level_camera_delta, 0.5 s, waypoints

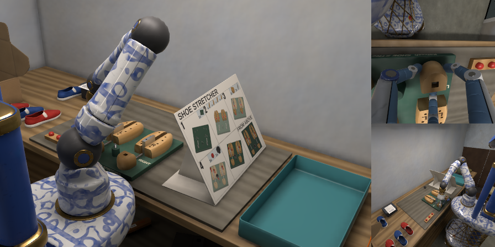R -305 694 1190, -17 98 10, -44 -16 88, 49, tips 0 -33 146, 28 15 147, -28 16 146. Base. Camera 754, 1 45 89, 100 -3 0

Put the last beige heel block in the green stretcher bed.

R500500500500500500515t500493500i507504500m493504500
